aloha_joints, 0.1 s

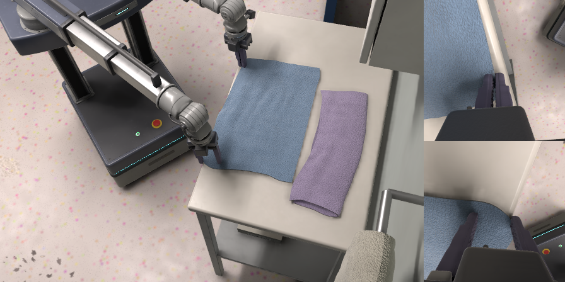R joints -16 169 176 3 -86 53, 775 53 816, 5 7 -100, -60 -79 -8, 44. L joints 18 36 40 -1 -85 -78, 520 331 816, 8 4 -100, -86 -50 -9, 3. Torso joints 563. Camera 1419 -190 2105, -47 19 -86, 51 86 -9
[0.321, 0.036, 0.040, -0.016, -1.478, -1.367, 0.04, -0.281, 0.169, 0.176, 0.051, -1.507, 0.928, 0.56, 0.563]

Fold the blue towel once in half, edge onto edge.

[0.323, 0.037, 0.040, -0.014, -1.481, -1.368, 0.00, -0.279, 0.168, 0.175, 0.052, -1.500, 0.927, 0.57, 0.574]
